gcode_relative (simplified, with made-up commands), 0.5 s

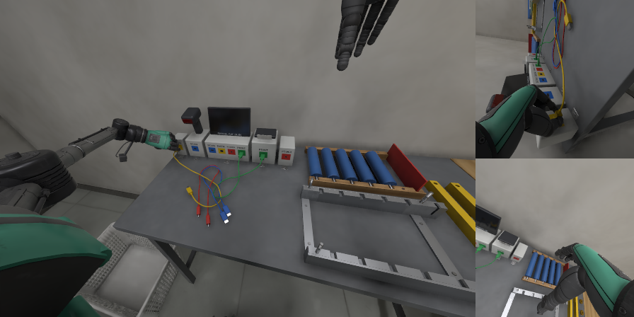R 551 19 1210, 0 0 -100, 100 0 0, 96, tips 15 -12 123, 21 106 124, 4 106 125, -13 107 122, -28 104 102. L 557 594 857, 66 9 -75, -14 99 -1, 1, tips 18 -36 124, 16 -60 127, 7 -45 63, -10 -43 56, -22 -42 51. Base. Head 26 30. Camera 155 39 1263, 68 39 -63, 44 -90 -8

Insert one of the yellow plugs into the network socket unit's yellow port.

T2 G91 G1 X-10.4 Y-7.0 Z-0.1 A0.0 B0.0 C0.0 S0.0
M100 (base) 0.5 0.2 0.0
